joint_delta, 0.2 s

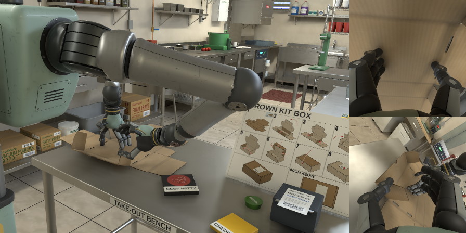R joints 69 67 -113 116 -5 28 79, 388 -83 111, 3 94 -33, 55 26 79, 62, tips 0 -42 145, 23 38 146, 0 38 147, -23 38 147. L joints 92 14 -120 90 -60 1 74, 509 59 19, 1 -1 -100, 4 100 -1, 107, tips 0 64 145, 23 -61 147, 0 -61 147, -23 -61 147. Torso joints 756. Base. Camera -472 -739 546, 85 44 -30, 47 -88 5

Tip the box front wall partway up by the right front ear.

R514481521475489509524497t500503500i500501500m500500500r500500499 L486494493488507497499485t500487502i500499500m500503501r500503500 T499 B500500500
